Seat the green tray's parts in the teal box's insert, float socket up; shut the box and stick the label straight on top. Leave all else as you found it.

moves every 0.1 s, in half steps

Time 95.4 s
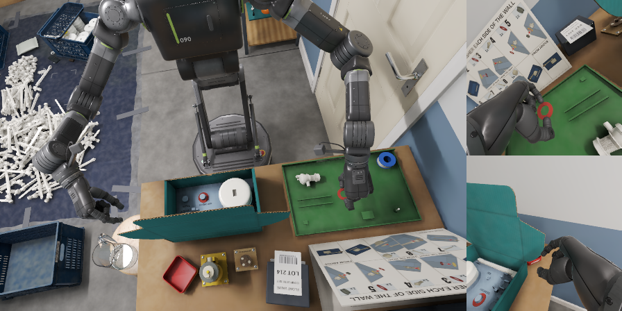C565 R393680289560579492514480403005t515538624i521580626m505536572r491533567l480534562e343679385 L556710305501600499493501600020t517478607i517431608m506455564r490458558l478459552e569666407

L387462497502526501500
L387466497501526503500
L384470498499526502500
L385476500499526502500
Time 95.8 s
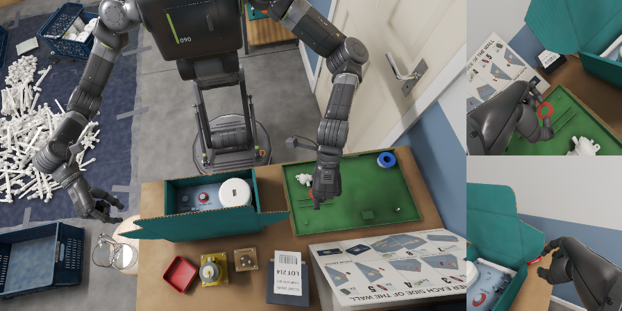C565 R393680289560579492514480403005t515538624i521580626m505536572r491533567l480534562e343680385 L533704304500600499511501599020t517478607i517431608m506455564r490458558l478459552e565667402

L387482501500526500500
L385486502500528500500
L384492504500528500500
L384496504500526500500
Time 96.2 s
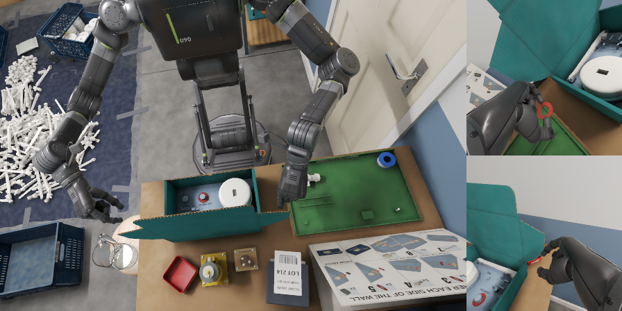C565 R393680289560579492513480403005t515538624i521580626m505536572r491533567l480534562e343680385 L509702304500600499530500595020t517478607i517431608m506455564r490458558l478459552e558669394

L384498504500526500500e456506458
L384498504501526503500
L384498504501528503500
L386498505499528502500
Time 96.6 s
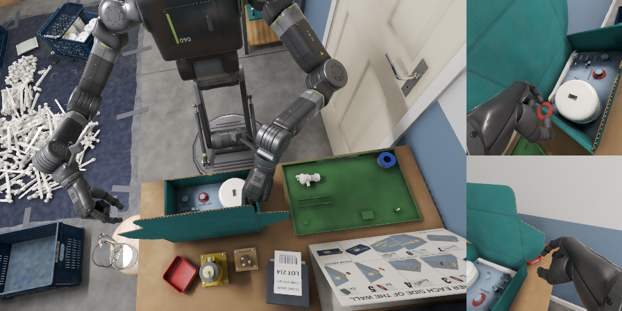C565 R393680289560579492513480403005t515538624i521580626m505536572r491533567l480534562e343680386 L486702305499600500548500588020t517478607i517431608m506455564r490458558l478459552e548671386

L387502506500526500500
L387508507500526500500
L389518511500526500500
L396530516497524501500
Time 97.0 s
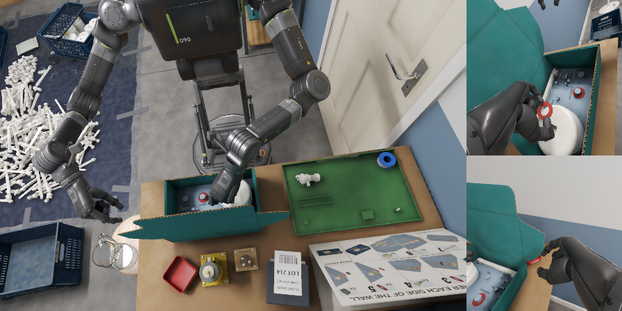C565 R392680289560579492513480403005t515538624i521580626m505536572r491533567l480534562e343680386 L463705306500600500563500578020t517478607i517431608m506455564r490458558l478459552e535672378

L399542520497524501500
L404552522499522502500
L425554519500518500500
L445556514500514500500
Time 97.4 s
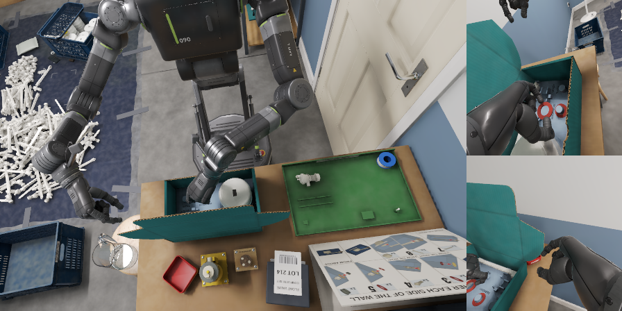C565 R392680289560579492513480403005t515538624i521580626m505536572r491533567l480534562e343680386 L445716310500600500573500568019t517478607i517431608m506455564r490458558l478459552e523676376

L472556509
L489552504499502502500
L501532503
hold
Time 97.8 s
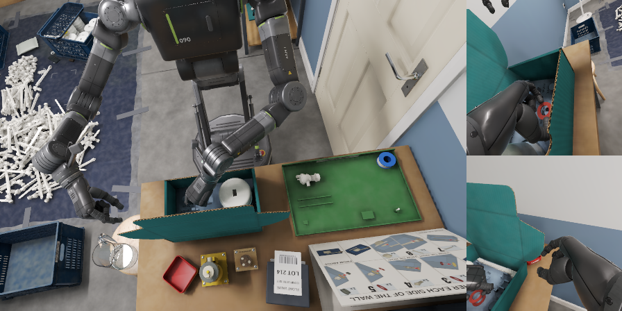C565 R393680289560579492513480403005t515538624i521580626m505536572r491533567l480534562e343680385 L442725310500600500575500566019t517478607i517431608m506455564r490458558l478459552e519680378

hold
hold
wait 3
L505498502e506494496
hold
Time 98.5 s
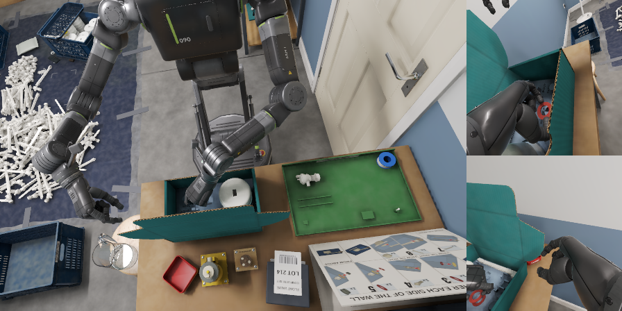C565 R392680289560579492513480403005t515538624i521580626m505536572r491533567l480534562e343680385 L442725311500600500575500566019t517478607i517431608m506455564r490458558l478459552e520680378

hold
hold
hold
L501500503
L501504503502500501500
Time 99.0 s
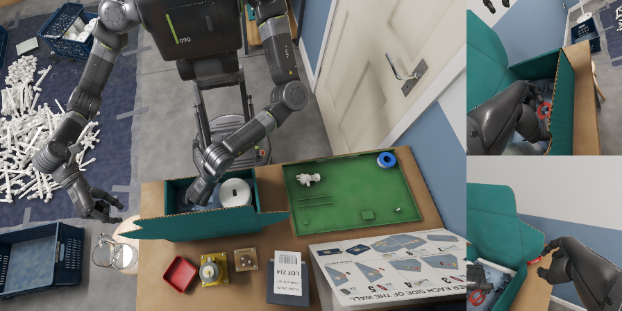C565 R392680289560579492513480403005t515538624i521580626m505536572r491533567l480534562e343680385 L443725311500600500575500567019t517478607i517431608m506455564r490458558l478459552e520680378

L501508503503500503500
L502508501503500503500
L502508501
L501508503502500501500
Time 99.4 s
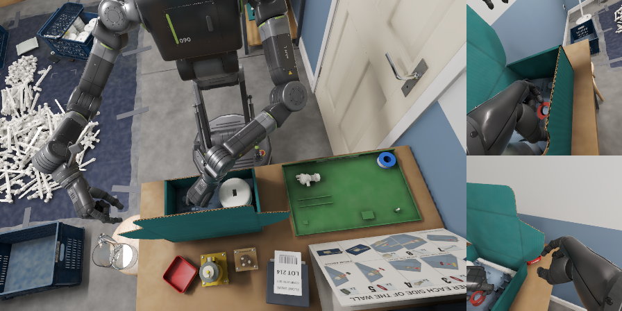C565 R392680289560579492513480403005t515538624i521580626m505536572r491533567l480534562e343680385 L442727310498600502575500566019t517478607i517431608m506455564r490458558l478459552e520680378

L501508503
L501508503
L501510503
L501510503
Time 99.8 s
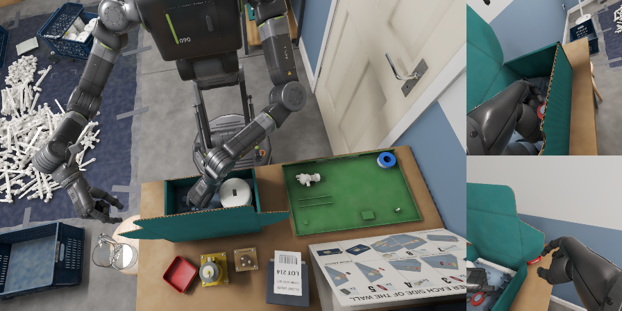C565 R392680289560579492513480403005t515538624i521580626m505536572r491533567l480534562e343680385 L442729311498600503575500567019t517478607i517431608m506455564r490458558l478459552e519681378

L502508501
L502508501
L501508503
hold
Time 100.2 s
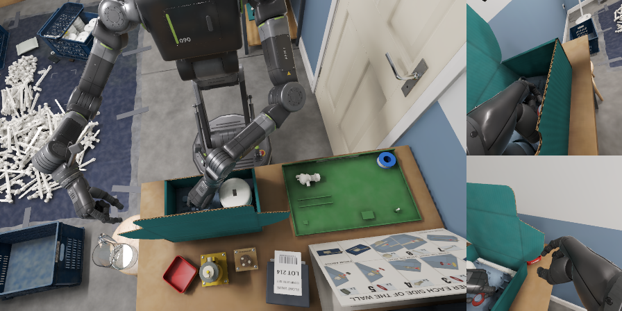C565 R392680289560579492513480403005t515538624i521580626m505536572r491533567l480534562e343680385 L442731310498600502575500566020t517478607i517431608m506455564r490458558l478459552e519681379

hold
hold
Lt500499499i500503499
Lt499500500i500501500
Lt500501500i500499500
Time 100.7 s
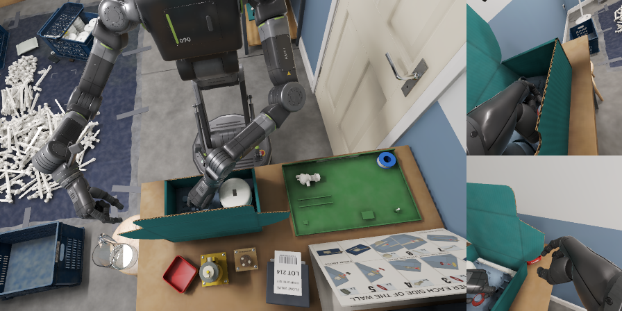C565 R392680289560579492513480403005t515538624i521580626m505536572r491533567l480534562e343680385 L442731311498600502575500567020t517478607i517431608m506455564r490458558l478459552e519682379

Lt500502500i500498500
Lt500503500i500497500
Lt500504500i500496500
Li499495500m500501504r500501502l500501502
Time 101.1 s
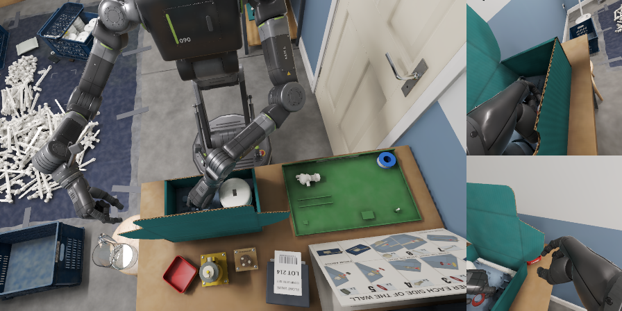C565 R392680289560579492513480403005t515538624i521580626m505536572r491533567l480534562e343680385 L442732311498600503575500566025t517482607i517427608m506455564r490458558l478459552e518682379

Lm500500506r500503503l500500503
Lm500500506r500501506l500501504
Lm500500506
Lm500501504
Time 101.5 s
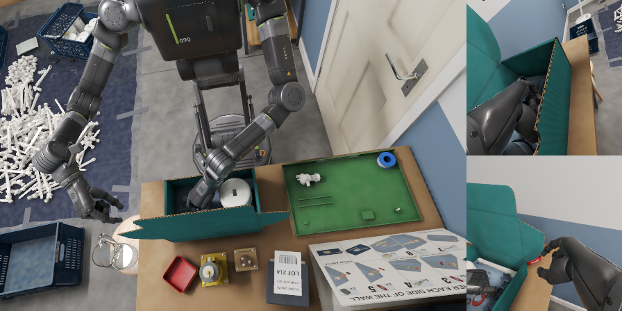C565 R392680289560579492513480403005t515538624i521580626m505536572r491533567l480534562e343680385 L442731311498600503575500566027t517482607i516424608m506456572r490460563l478460556e518682379

Lm500501503r500500502l500500502
L502486501r500500502
L501466503r500500502
L501444507l501500501
